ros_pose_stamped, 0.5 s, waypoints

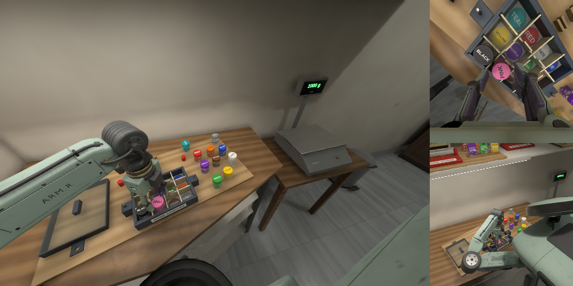R 538 28 915, 1 0 -100, 74 -67 0, 50. Base. Camera 232 -38 1354, 69 -34 -64, -44 -90 0
pose: {position: {x: 0.5381, y: 0.0277, z: 0.9153}, orientation: {x: 0.915, y: 0.405, z: 0.003, w: 0.001}}
gripper: {position: 0.0503}
base: {forward: 0.0000, left: 0.0000, turn_left: 0.000}

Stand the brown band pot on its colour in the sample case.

pose: {position: {x: 0.6042, y: -0.1407, z: 0.9318}, orientation: {x: 0.915, y: 0.405, z: 0.003, w: 0.000}}
